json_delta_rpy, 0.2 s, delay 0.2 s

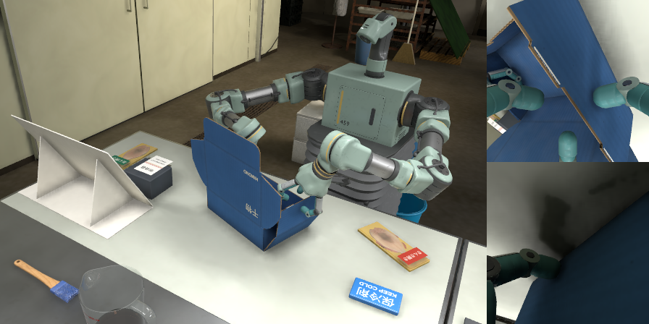R 531 -227 7, 42 -5 -91, 11 99 0, 10, tips 0 -16 132, -5 5 130, -16 5 129. L 568 45 147, -10 -48 -87, 18 85 -49, 48, tips 0 33 133, 27 -16 132, -28 -16 132. Base. Camera 1427 500 803, -70 -52 -49, -61 79 4

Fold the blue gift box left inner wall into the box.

{"right": {"position": {"x": -0.1, "y": -0.3, "z": 0.0}, "grip": 0.00}, "left": {"position": {"x": 4.4, "y": 23.2, "z": 5.8}, "rotation": {"roll": 2.2, "pitch": -0.5, "yaw": 0.0}, "grip": 0.33, "thumb": {"thumb_x": 0.0, "thumb_y": -1.9, "thumb_z": -1.0}}}
